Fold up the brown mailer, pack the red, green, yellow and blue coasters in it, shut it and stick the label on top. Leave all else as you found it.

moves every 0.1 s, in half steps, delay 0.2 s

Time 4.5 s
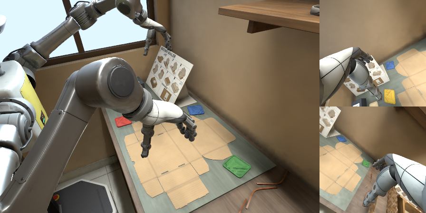C535 R500586332500600500587500549104t509490633i525612635m507613635r489613631e431583260 L495570458500600500413500450104t509510633i525388635m506387635r489387631e403536497

R496460500e500458500 L497460501e503462497
R497458501e500458500 L497460501e505462498
R497462501e500460500 L496464500e504464500
R497472501e498468499 L496472500e504470500
R496482500e498480499 L497482501e506482496
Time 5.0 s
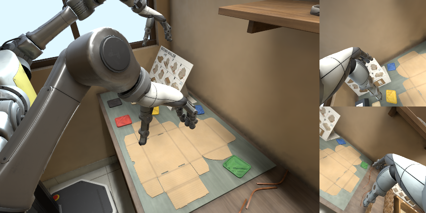C535 R500575332500600500587500549104t509490633i525612635m507613635r489613631e431572260 L495559458500600500413500450104t509510633i525388635m506387635r489387631e403525498

hold
hold
hold
hold
hold
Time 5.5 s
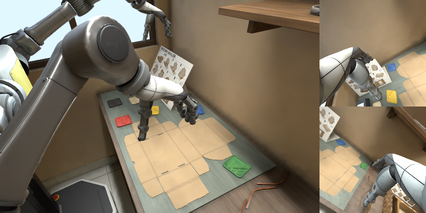C535 R500572331500600500587500549104t509490633i525612635m507613635r489613631e430568260 L495556457500600500413500450104t509510633i525388635m506387635r489387631e404520498

B500497499
B499488498
B497477496
B496466493
B495457491
B494450490
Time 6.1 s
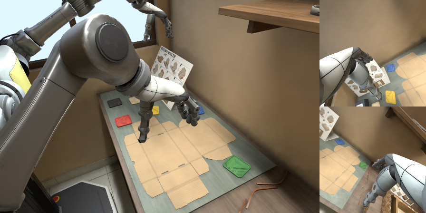C535 R501572328500600500587500549104t509490633i525612635m507613635r489613631e431568255 L497556454500600499413500451104t509510633i525388635m506387635r489387631e406520493

B493445489
B493443488
B493444489
B494447489
B495453490
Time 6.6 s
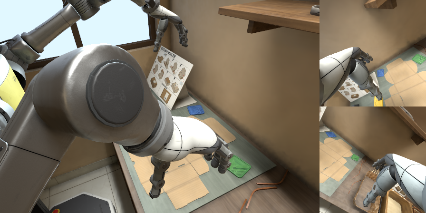C535 R509572295500600500589500545104t509490633i525612635m507613635r489613631e436568227 L510556421500600500411500454104t509510633i525388635m506387635r489387631e420520465

B495461492
B496471494
B498482496
hold
hold
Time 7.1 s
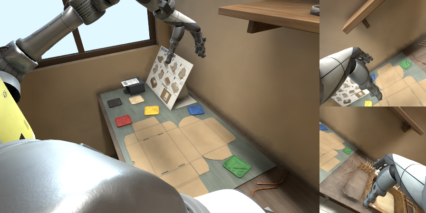C535 R515573268500600500590500543104t509490633i525612635m507613635r489613631e440567202 L520556394500600500410500457104t509510633i525388635m506387635r489387631e431520442

hold
hold
hold
hold
L496498500
